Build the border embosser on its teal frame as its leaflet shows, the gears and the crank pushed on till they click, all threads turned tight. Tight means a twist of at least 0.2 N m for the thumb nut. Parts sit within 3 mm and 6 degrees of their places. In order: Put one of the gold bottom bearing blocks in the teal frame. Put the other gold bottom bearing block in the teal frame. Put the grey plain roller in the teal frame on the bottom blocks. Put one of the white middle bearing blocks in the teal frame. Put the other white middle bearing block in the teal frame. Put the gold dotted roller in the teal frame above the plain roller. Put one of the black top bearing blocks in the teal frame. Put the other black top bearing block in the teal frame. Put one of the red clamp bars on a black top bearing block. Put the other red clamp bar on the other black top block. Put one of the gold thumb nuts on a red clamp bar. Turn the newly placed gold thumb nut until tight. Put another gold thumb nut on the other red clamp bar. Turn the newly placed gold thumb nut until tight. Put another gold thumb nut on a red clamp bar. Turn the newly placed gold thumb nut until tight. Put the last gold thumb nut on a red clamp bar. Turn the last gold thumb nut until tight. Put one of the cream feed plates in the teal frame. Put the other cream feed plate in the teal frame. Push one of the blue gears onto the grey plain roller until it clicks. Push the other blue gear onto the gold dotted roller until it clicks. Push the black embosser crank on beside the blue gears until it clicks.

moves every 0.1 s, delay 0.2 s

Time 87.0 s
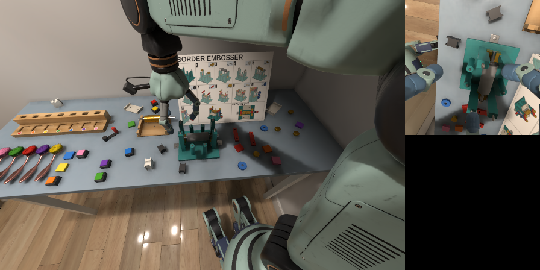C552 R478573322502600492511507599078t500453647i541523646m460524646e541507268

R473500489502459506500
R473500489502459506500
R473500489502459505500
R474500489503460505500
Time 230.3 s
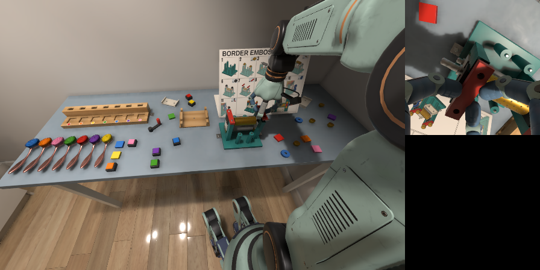C552 R557593350502600497400502491020t500478631i514509632m486509631e546507268

hold
R500502500500500501500
R500503500500500502500
R500504500
R500504500500500502500
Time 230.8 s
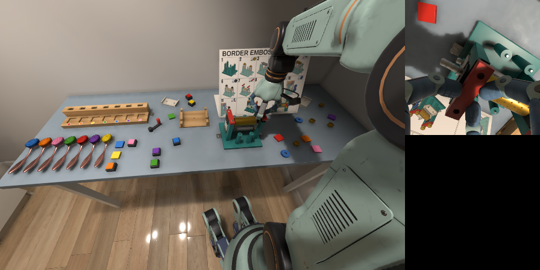C552 R557594350501600497400501491020t500478631i514509632m486509631e546507268

R500504500
R501505500500500501500
hold
hold
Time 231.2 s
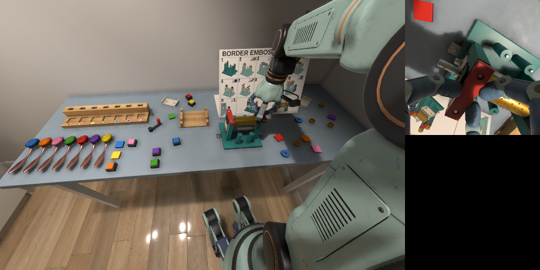C552 R557595350499600497400499491020t500478631i514509631m487508631e546507269

Rt500503499
Rt500501500i500499500m500499500
Rt500499500i501501500m499501500
Rt500497500i503502500m497502500
Rt500495501i505503501m495503501
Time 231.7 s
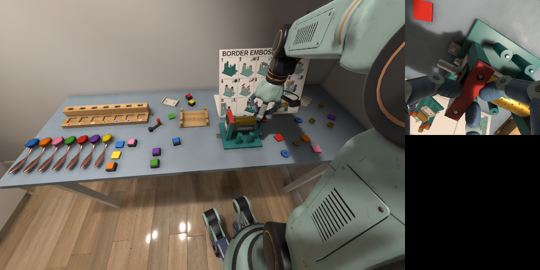C552 R557595350499600497400498491020t500478631i514509630m486509630e546507269

Rt500489502i513506502m487506502
Rt500488504i515507503m485507503
Rt500492502i515507503m486507503
R500499500t500501500i505502501m496502501
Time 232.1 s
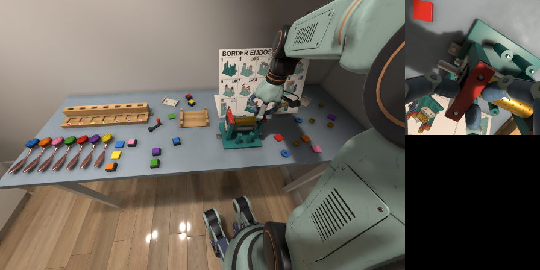C552 R557596350499600497400498491040t500468632i523513631m477513631e546507269

R500491499i499500501m501500501
R500483500t500504500
R500483500
R500487500t500501500i499499500
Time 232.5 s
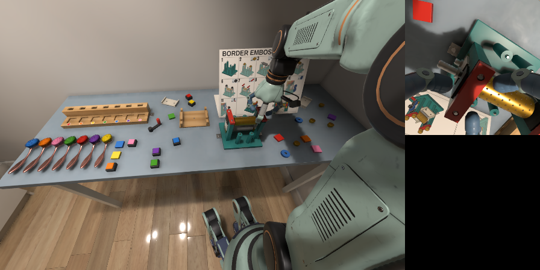C552 R557594349499600497400498491047t500469632i528516633m473516632e546506268

R500492500
hold
hold
hold
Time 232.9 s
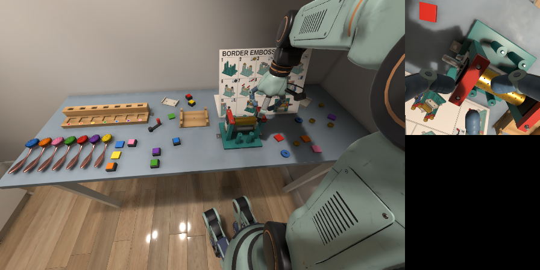C552 R557589350499600497400498491044t500470633i526515633m474515633e546506267

Rt500498502i501501502m498501502
Rt500487510i511506510m489506510
Rt500474514i527516515m473516515
Rt500456512i536521512m464521512
Rt500463505i533519504m467519504
Rt500475500i521512499m479512499
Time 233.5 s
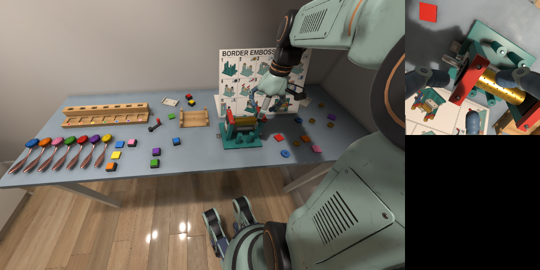C552 R557589350499600497400498491083t500452645i543525646m457525646e546506267

Rt500489498
hold
hold
R501492500500504501500t500508500i496498500m504497500
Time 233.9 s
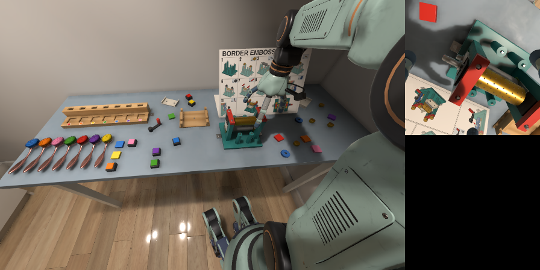C552 R557589350499600497400498491142t500418647i571541647m429541647e546506267

R502485500500508502500t500506500
R505485500500516503500t500505500i496498500m504498500
R508490500499524503500t500502500i497498500m504498500
R510494501497531504500t500503500i497498500m504498500
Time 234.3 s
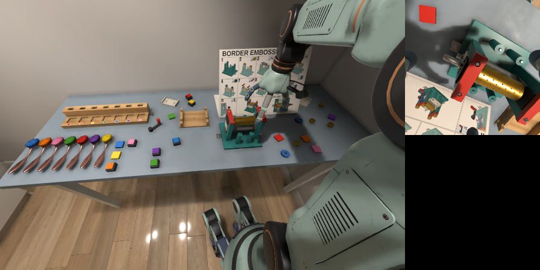C552 R558585350496600497400496500138t500424647i567539647m433538647e546506266

R511496501496536506500i497498500m504498500
R511497501496538506500t500502500i497498500m503498500
R511498501495537506500t500502500i497498500m503498500
R512499501494537506500t500503500i497498500m503498500
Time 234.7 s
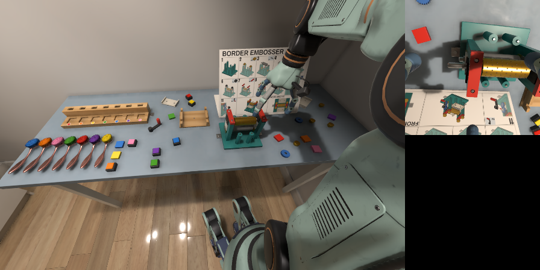C552 R563582350486599497416490554128t500427647i563536647m438536647e547507269

R512499501492537506500i497498500m503498500
R511499501491536505500t500503500i497499500m503498500
R511500501491536505500t500503500i497499500m503498500
R512500500490536505500t500501500i497498500m503498500
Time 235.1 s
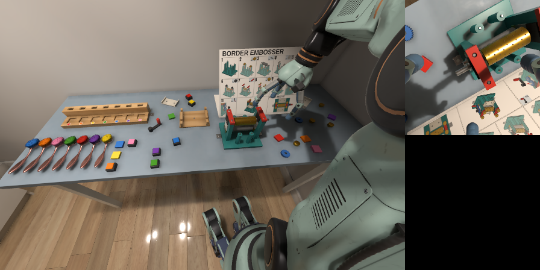C552 R568581350476597497459493591121t500431647i559534647m442534647e549508273

R512500500489536506500t500497500i497498500m504498500
R511501501488535506500i497498500
R511501501487535506500i497498500m504498500
R512502501486535505500i497498500m504498500
